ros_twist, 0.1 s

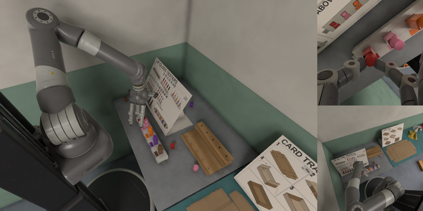R 424 72 102, -5 -3 -100, -86 -51 6, 11, tips 0 -18 175, 30 103 173, 0 16 177, -30 95 176. Base. Camera 47 -483 831, 47 51 -72, 71 -70 -3

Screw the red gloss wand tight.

twist: {linear: {x: 0.000, y: 0.000, z: 0.000}, angular: {x: 0.00, y: 0.00, z: 0.00}}
gripper: {position: 0.013}
thumb: {thumb_x: 0.000, thumb_y: -0.036, thumb_z: 0.010}
index: {index_x: 0.000, index_y: 0.000, index_z: 0.000}
middle: {middle_x: 0.000, middle_y: 0.056, middle_z: 0.015}
ring: {ring_x: 0.000, ring_y: 0.000, ring_z: 0.000}
cmd_vel: {linear: {x: 0.000, y: 0.000}, angular: {z: 0.00}}
